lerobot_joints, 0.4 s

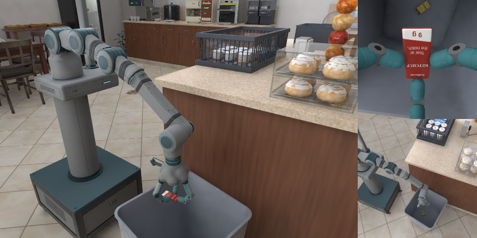R joints -3 88 11 29 0 51 -60, 737 -29 515, 1 0 -100, 44 90 0, 38, tips 0 -30 160, 25 15 160, -24 14 160. Camera 1242 -632 1237, -56 71 -42, 79 62 -1
{"j1.pos": -3.2, "j2.pos": 87.5, "j3.pos": 11.2, "j4.pos": 29.3, "j5.pos": -0.2, "j6.pos": 51.2, "j7.pos": -60.4, "grip.pos": 21, "thumb_x.pos": 0.0, "thumb_y.pos": -29.8, "thumb_z.pos": 160.4, "index_x.pos": 25.3, "index_y.pos": 14.8, "index_z.pos": 160.4, "middle_x.pos": -23.8, "middle_y.pos": 14.2, "middle_z.pos": 160.2}

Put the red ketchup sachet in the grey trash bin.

{"j1.pos": -2.6, "j2.pos": 97.2, "j3.pos": 6.4, "j4.pos": 22.7, "j5.pos": -0.4, "j6.pos": 52.0, "j7.pos": -60.9, "grip.pos": 23, "thumb_x.pos": 0.0, "thumb_y.pos": -32.8, "thumb_z.pos": 160.7, "index_x.pos": 28.3, "index_y.pos": 16.8, "index_z.pos": 160.5, "middle_x.pos": -26.8, "middle_y.pos": 16.1, "middle_z.pos": 160.1}
